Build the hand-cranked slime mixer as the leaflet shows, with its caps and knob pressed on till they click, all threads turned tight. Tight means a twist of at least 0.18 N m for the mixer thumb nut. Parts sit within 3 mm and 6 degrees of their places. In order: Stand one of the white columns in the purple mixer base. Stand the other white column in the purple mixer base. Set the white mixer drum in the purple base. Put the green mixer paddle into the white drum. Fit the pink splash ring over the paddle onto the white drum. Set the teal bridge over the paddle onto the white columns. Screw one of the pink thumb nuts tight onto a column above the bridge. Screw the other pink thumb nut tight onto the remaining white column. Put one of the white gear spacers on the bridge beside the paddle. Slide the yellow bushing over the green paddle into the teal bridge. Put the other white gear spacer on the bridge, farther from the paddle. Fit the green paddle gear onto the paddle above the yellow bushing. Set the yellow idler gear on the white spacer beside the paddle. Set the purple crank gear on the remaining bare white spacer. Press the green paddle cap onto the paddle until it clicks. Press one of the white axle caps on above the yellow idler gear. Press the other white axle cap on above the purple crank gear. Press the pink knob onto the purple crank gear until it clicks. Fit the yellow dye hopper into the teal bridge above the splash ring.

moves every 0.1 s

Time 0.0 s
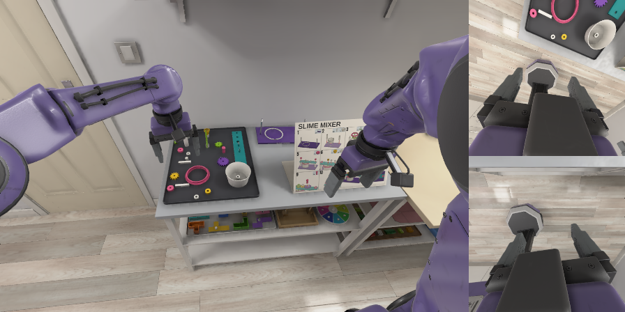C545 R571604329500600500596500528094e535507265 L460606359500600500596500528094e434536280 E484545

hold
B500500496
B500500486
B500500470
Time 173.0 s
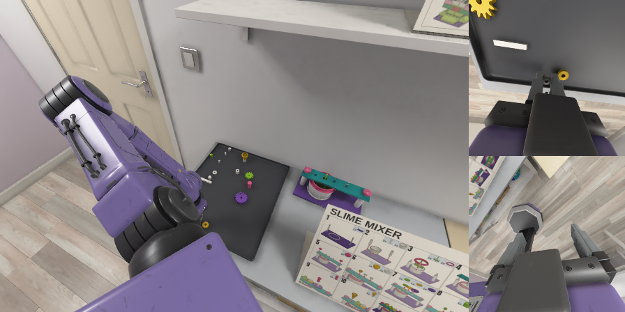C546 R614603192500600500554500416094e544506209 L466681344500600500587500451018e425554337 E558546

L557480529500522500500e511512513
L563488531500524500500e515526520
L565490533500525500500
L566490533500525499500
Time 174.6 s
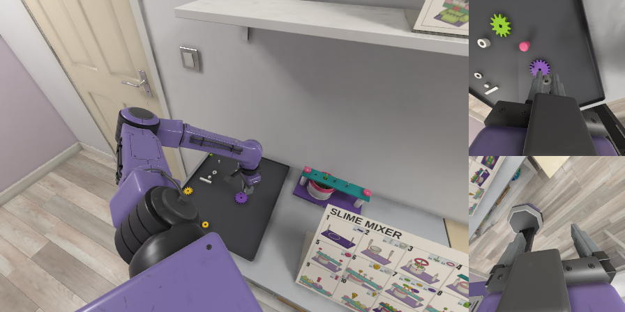C546 R614603192500600500554500416094e544506208 L513672369500600500541500409018e440579351 E558546

B500500481
R500500499 B500500462
R500500498 L501500499 B500500446
L502500499 B500500439
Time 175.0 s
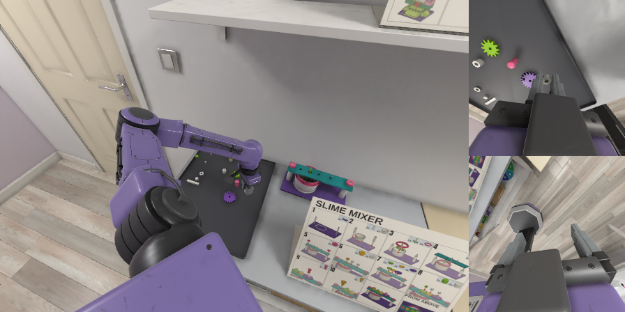C546 R614603192500600500554500416094e544506208 L513672368500600500541500409018e440579351 E558546

B500500442
B500500455
B500500476
L498500501
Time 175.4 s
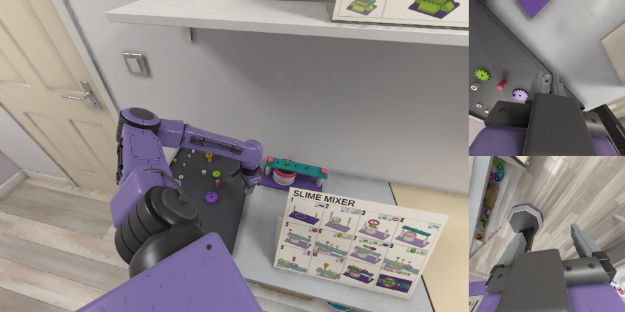C546 R614603192500600500554500416094e543506209 L513672369500600500541500409018e440579352 E558546

R499499502
hold
hold
hold
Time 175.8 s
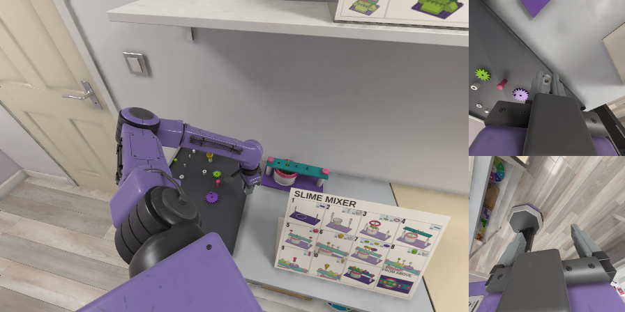C546 R614603192500600500554500416094e543506208 L513672368500600500541500409018e440579351 E558546

hold
R500500500
hold
hold
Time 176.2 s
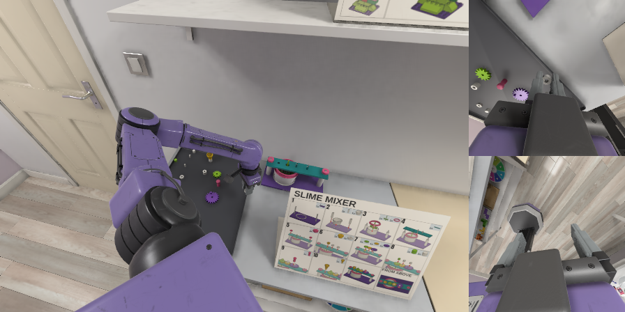C546 R614603192500600500554500416094e543506208 L513672369500600500541500409018e440579351 E558546

hold
L507496503500502500500
L514492507500505500500
L527486513500510500500
L536481519500514500500
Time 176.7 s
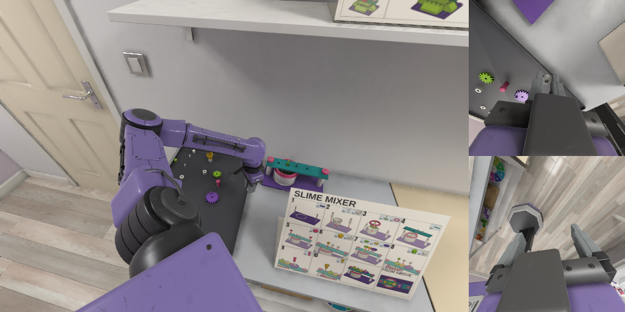C546 R614603192500600500554500416094e544506209 L517670371500600500537500407018e442581352 E558546

L546477522500517500500
L551473525501519500500
L553472526501520500500e544523508
L554472526501521500500
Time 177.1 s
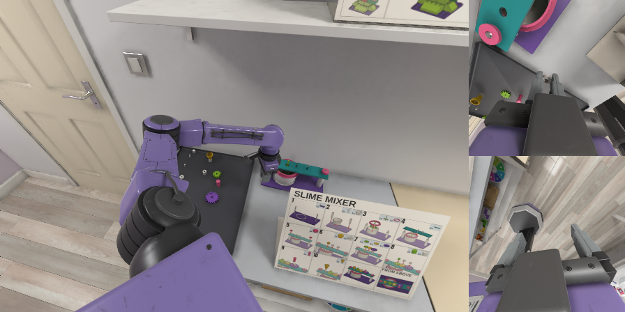C546 R614603192500600500554500416094e543506208 L533662378500600500517500401018e454588355 E558546

L554473526500521500500
L554475527501521500500
L556479527501521500500e563510498
L556484528501521500500e568509493
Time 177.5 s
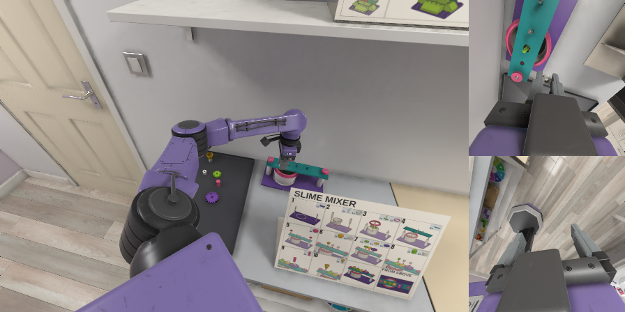C546 R614603192500600500554500416094e543506208 L548654386500600499496499400018e473592356 E558546

L553493526501520500500
L547501523501517500500
L531510515502512500500
L516515508
